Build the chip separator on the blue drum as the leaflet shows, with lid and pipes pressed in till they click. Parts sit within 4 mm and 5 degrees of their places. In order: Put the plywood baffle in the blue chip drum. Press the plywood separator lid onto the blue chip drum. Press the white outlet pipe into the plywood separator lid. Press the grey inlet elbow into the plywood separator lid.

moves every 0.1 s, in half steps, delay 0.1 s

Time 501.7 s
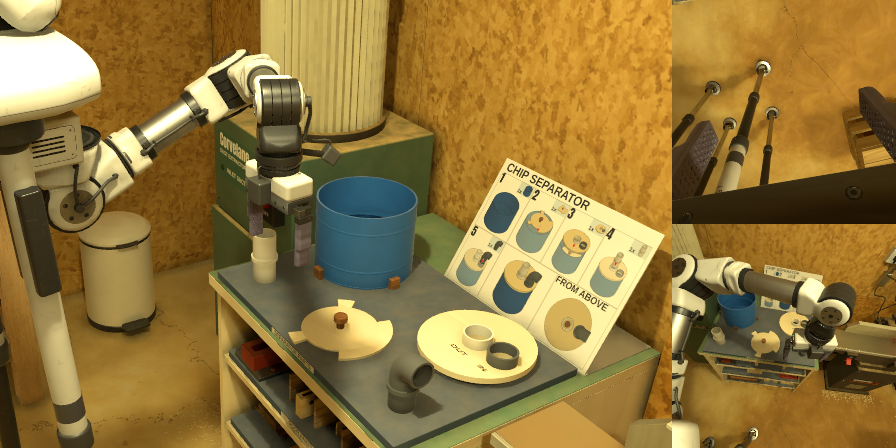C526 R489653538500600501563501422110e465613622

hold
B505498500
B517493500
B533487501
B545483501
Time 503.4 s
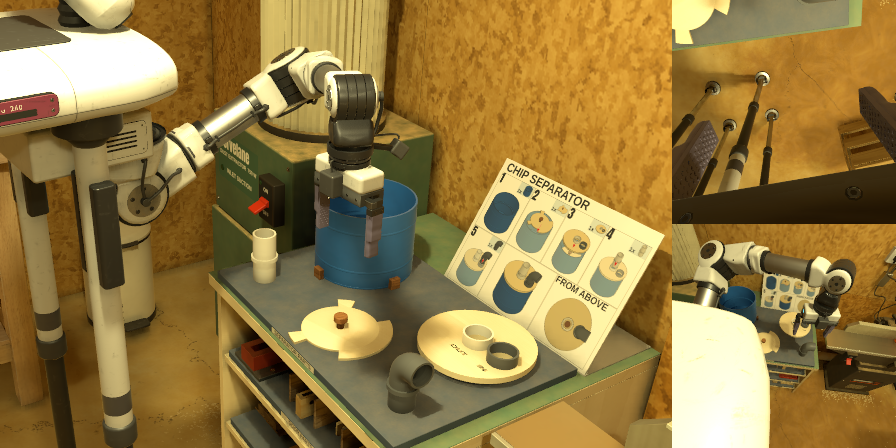C526 R515653547500600501563501423110e490613631

R501538564500484500460
R501548584500476500500
R502554598500468500460
R501558602500464500500
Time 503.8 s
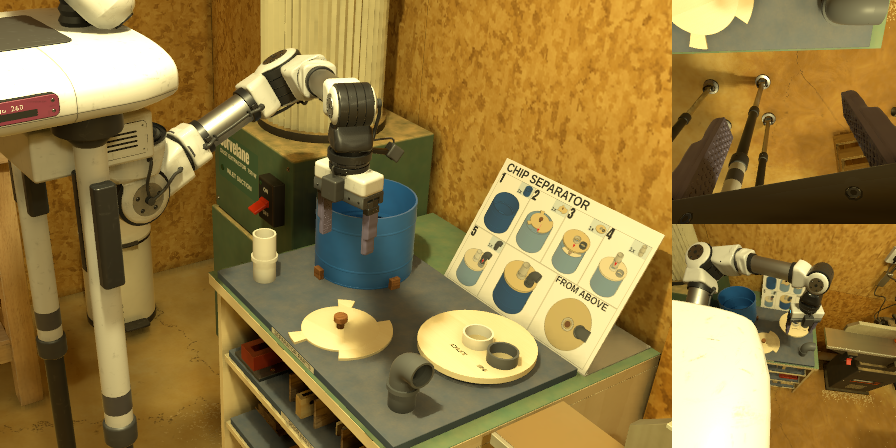C526 R515661560500600501572500431079e486616641

R501560604500464500500
R501560604500464500500
R501564600500464500500
R500572595500462500500
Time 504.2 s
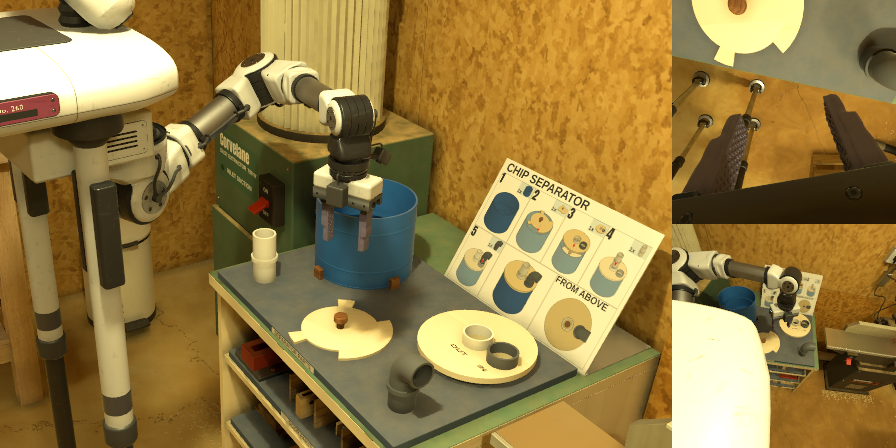C526 R515673582500600500588500452060e473623658

R501582586500462500500
R502590576500464500500
R501598564502464500500
R499606550502464500500
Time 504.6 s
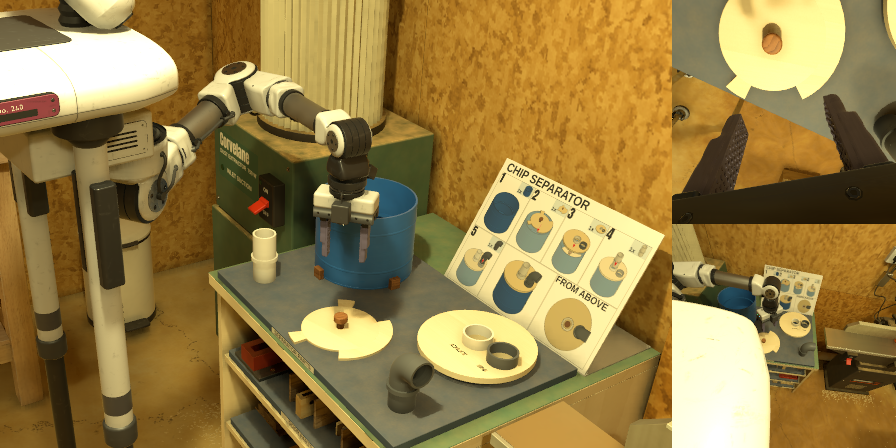C526 R515690598500600500597500476060e461631668

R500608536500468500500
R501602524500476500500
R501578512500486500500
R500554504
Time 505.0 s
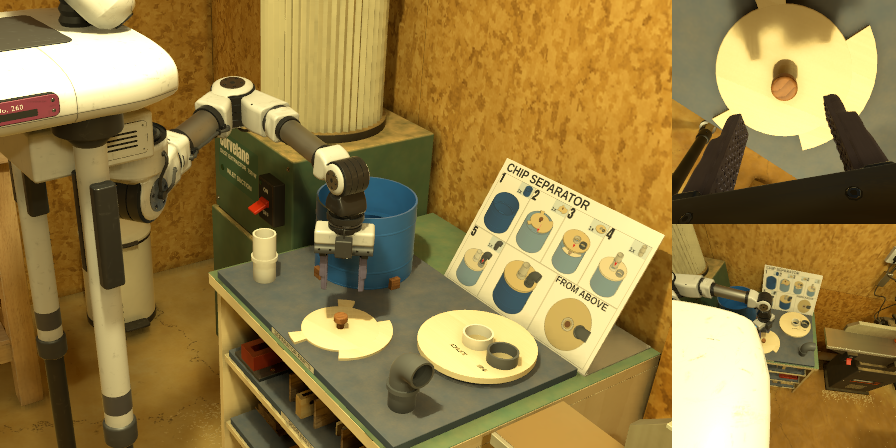C526 R515712605500600500600500497060e457640672

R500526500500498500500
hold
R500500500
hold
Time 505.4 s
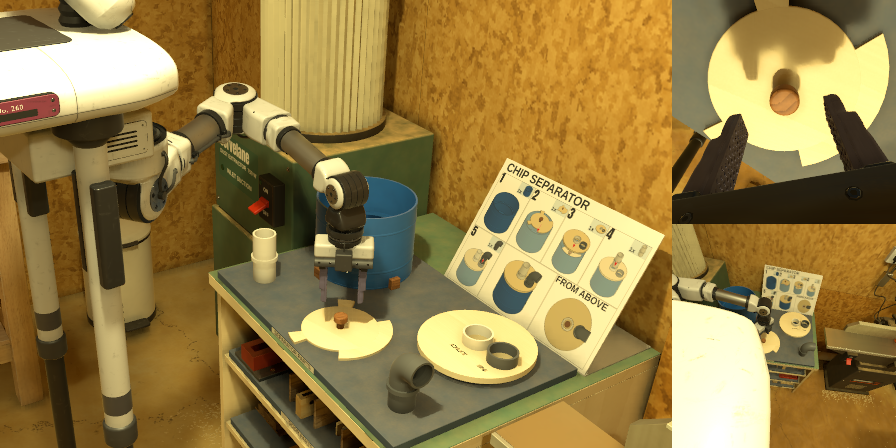C526 R515717605500600500600500498060e457644672

hold
hold
R515504506
R530514513
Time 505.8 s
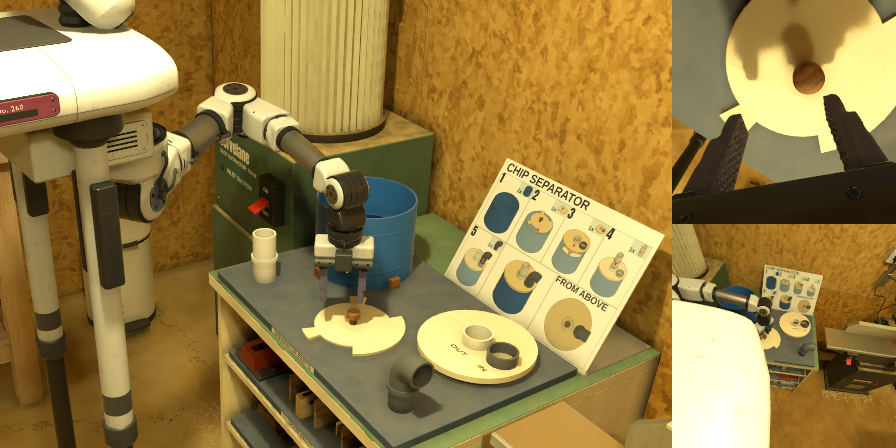C526 R515717605500600500600500498060e457644672

R534540515
R523562512500500500487
R513564505
R504548502500500498460
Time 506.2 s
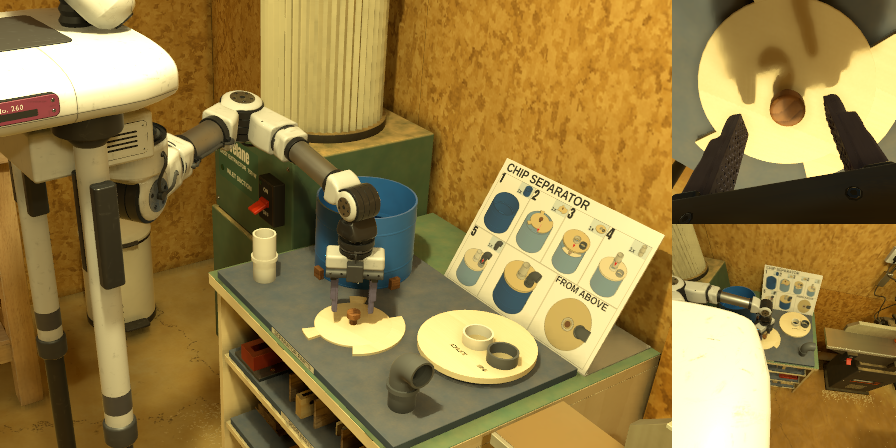C526 R521726608499600500600501498060e460648672

R502526500500500498460
R500510500500500500460
R500502500502500500460
R498502500502500500466
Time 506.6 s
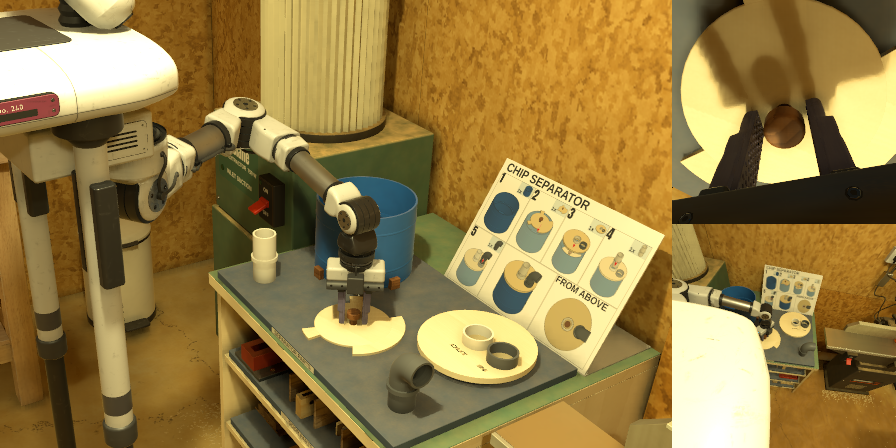C526 R521730608499600500600500498028e461651671

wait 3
R500500500
hold
hold
R500484500
R500464500
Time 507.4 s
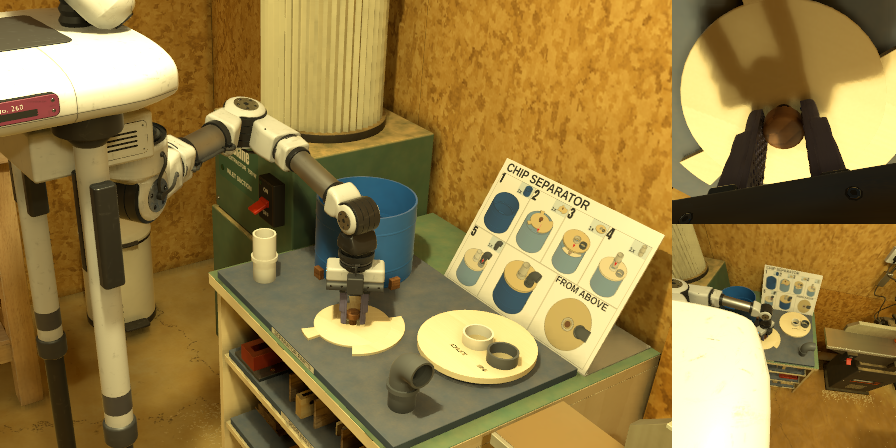C526 R521730608500600501600500498027e461651671

R500434500
R500412500498502500500
R500396500498506500500
R500390500500510500500
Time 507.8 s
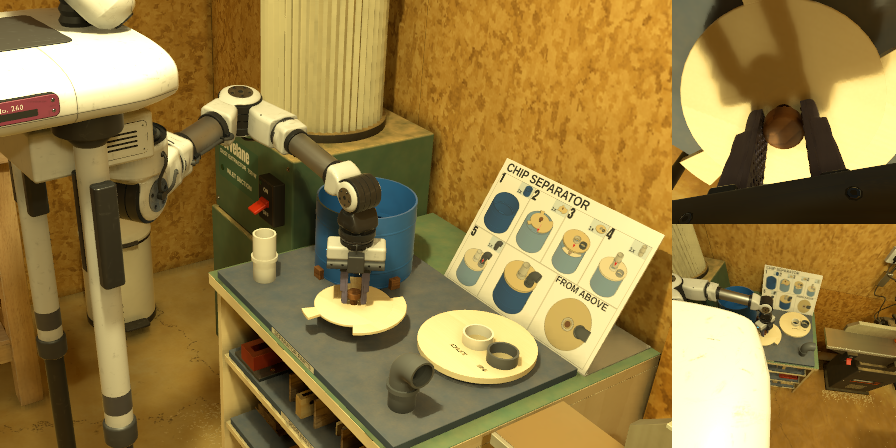C526 R521716608500600500600500497027e460645671

R500388498500512500500
R500388500500512500500
R503390510500512500500
R504394522500512500500
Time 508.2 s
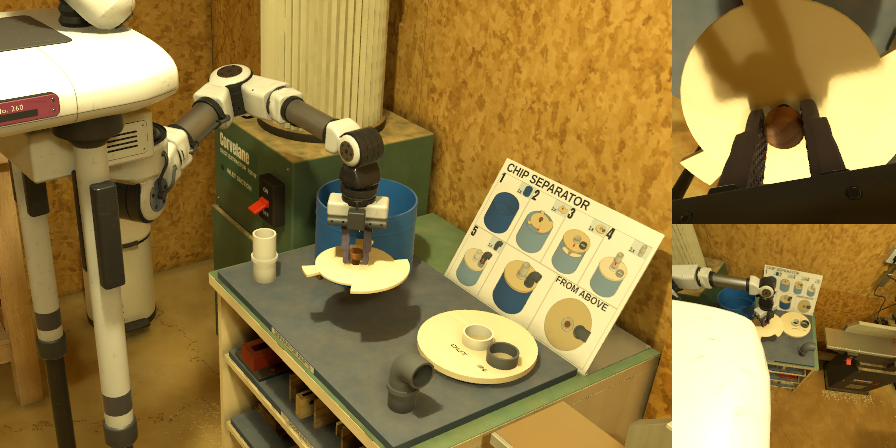C526 R521691608500600500599500488027e456631670

R505408546500512500500e474476503
R507426570500510500500
R510452591500510500500
R511474603500512500500
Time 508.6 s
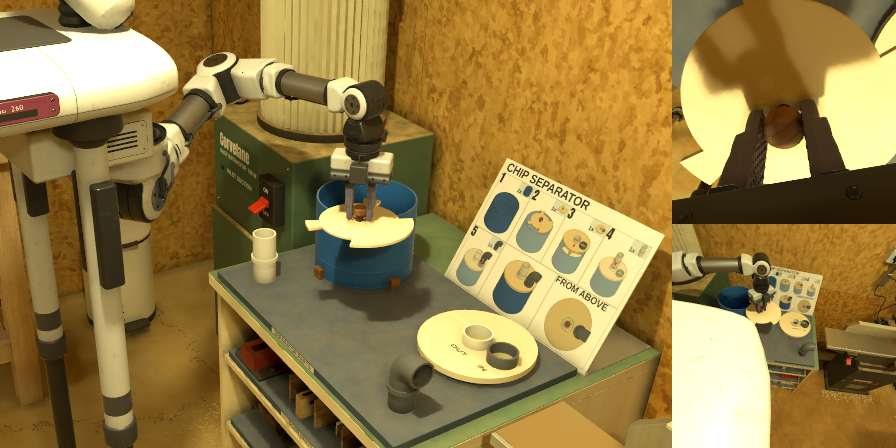C526 R522676619500600500598500481027e451628671

R512490609502512500500
R512498611502512500500
R512500611502510500500
R512502611500510500500
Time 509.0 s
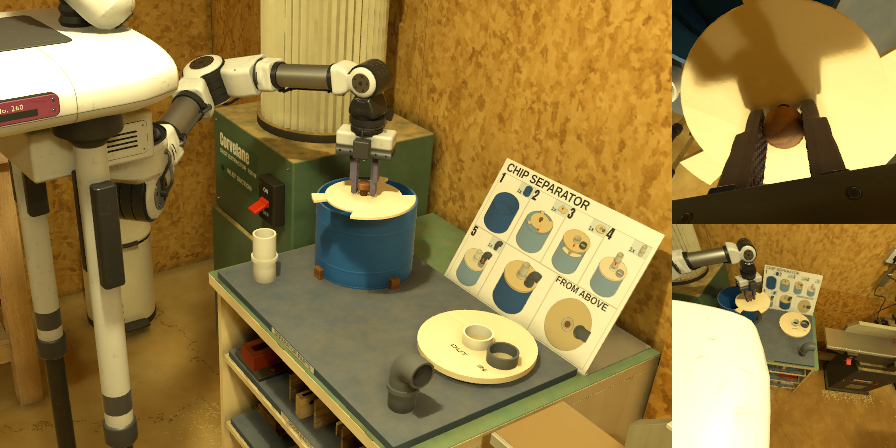C526 R525674641500600500596500472027e444630674

R512502609500512500500
R511508607502512500500
R510528591502508500500
R508548572502506500500
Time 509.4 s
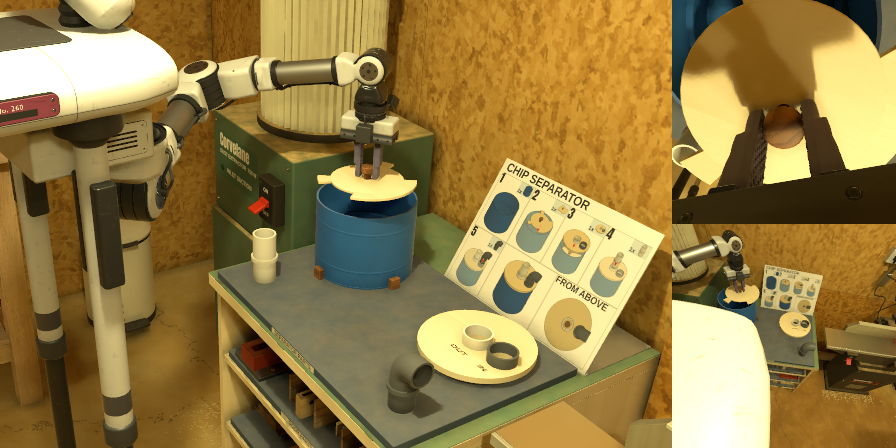C526 R527675663500600500594500465027e440634676

R504552542
R502540518
R500522504
hold
